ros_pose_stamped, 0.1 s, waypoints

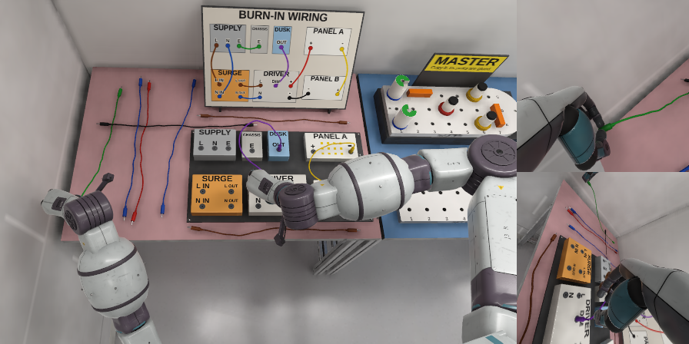R 596 -26 164, 28 -39 -88, 76 65 -4, 25, tips 21 36 153, 34 80 154, 9 81 155. L 686 521 111, 13 0 -99, -50 -87 -7, 0, tips 24 -44 132, 27 -69 135, 9 -55 78. Base. Camera 216 198 1201, 38 -18 -91, -28 -96 7
right_pose: {position: {x: 0.5959, y: -0.0260, z: 0.1642}, orientation: {x: 0.398, y: 0.883, z: -0.123, w: 0.216}}
right_gripper: {position: 0.0245}
right_thumb: {thumb_x: 0.0214, thumb_y: 0.0356, thumb_z: 0.1529}
right_index: {index_x: 0.0335, index_y: 0.0803, index_z: 0.1544}
right_middle: {middle_x: 0.0087, middle_y: 0.0808, middle_z: 0.1546}
left_pose: {position: {x: 0.6860, y: 0.5215, z: 0.1112}, orientation: {x: -0.964, y: 0.259, z: -0.063, w: 0.019}}
left_gripper: {position: 0.0000}
left_thumb: {thumb_x: 0.0239, thumb_y: -0.0444, thumb_z: 0.1321}
left_index: {index_x: 0.0273, index_y: -0.0690, index_z: 0.1349}
left_middle: {middle_x: 0.0090, middle_y: -0.0554, middle_z: 0.0784}
base: {forward: 0.0000, left: 0.0000, turn_left: 0.000}

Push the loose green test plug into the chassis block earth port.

right_pose: {position: {x: 0.6370, y: 0.0788, z: 0.1912}, orientation: {x: 0.418, y: 0.874, z: -0.125, w: 0.217}}
right_gripper: {position: 0.0250}
right_thumb: {thumb_x: 0.0212, thumb_y: 0.0354, thumb_z: 0.1532}
right_index: {index_x: 0.0336, index_y: 0.0802, index_z: 0.1544}
right_middle: {middle_x: 0.0087, middle_y: 0.0819, middle_z: 0.1538}
left_pose: {position: {x: 0.7290, y: 0.5074, z: 0.2228}, orientation: {x: -0.886, y: 0.418, z: -0.199, w: 0.038}}
left_thumb: {thumb_x: 0.0252, thumb_y: -0.0542, thumb_z: 0.1277}
left_index: {index_x: 0.0295, index_y: -0.0586, index_z: 0.1292}
left_middle: {middle_x: 0.0090, middle_y: -0.0554, middle_z: 0.0783}
base: {forward: 0.0000, left: 0.0002, turn_left: 0.000}
